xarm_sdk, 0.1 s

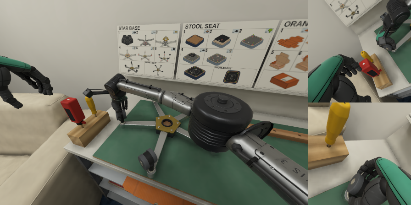R 617 187 85, -10 -3 -99, 93 36 -11, 56, tips 15 11 124, 21 82 126, 4 81 125, -13 82 122, -28 79 109. L 461 365 283, -1 -1 -100, -98 20 1, 62, tips 15 -8 124, 21 -85 126, 4 -85 125, -12 -86 122, -27 -88 109. Base. Head 0 20. Camera 191 0 436, 84 0 -54, 0 -100 0
right.set_servo_cartesian([617.3, 186.9, 85.1, -173.9, -0.5, 111.3])
right.set_gripper_position(492)
right.move_thumb(15.2, 11.2, 124.3)
right.move_index(20.9, 82.2, 125.5)
right.move_middle(3.6, 81.2, 125.5)
right.move_ring(-13.1, 82.2, 121.7)
right.move_little(-27.9, 79.5, 109.5)
left.set_servo_cartesian([461.2, 364.7, 283.0, 179.6, -0.4, -101.5])
left.set_gripper_position(548)
left.move_thumb(15.1, -8.2, 124.4)
left.move_index(21.1, -85.3, 125.5)
left.move_middle(3.9, -84.9, 125.3)
left.move_ring(-12.0, -85.5, 121.7)
left.move_little(-27.5, -87.9, 109.1)
base.move(0.0, 0.0, 0.0)
head.move(0.1, 20.2)

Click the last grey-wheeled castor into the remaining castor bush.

right.set_servo_cartesian([617.6, 186.6, 85.1, -173.9, -0.5, 111.3])
right.set_gripper_position(618)
right.move_thumb(15.2, 5.0, 124.3)
right.move_index(20.9, 88.9, 125.5)
right.move_middle(3.6, 88.7, 125.5)
right.move_ring(-12.6, 89.0, 121.7)
right.move_little(-27.8, 89.6, 109.1)
left.set_servo_cartesian([461.3, 364.4, 283.1, 179.6, -0.4, -101.5])
left.set_gripper_position(545)
left.move_thumb(14.6, -7.7, 124.4)
left.move_index(21.1, -85.0, 125.6)
left.move_middle(3.9, -84.8, 125.3)
left.move_ring(-12.0, -85.7, 121.7)
left.move_little(-27.4, -87.2, 109.2)
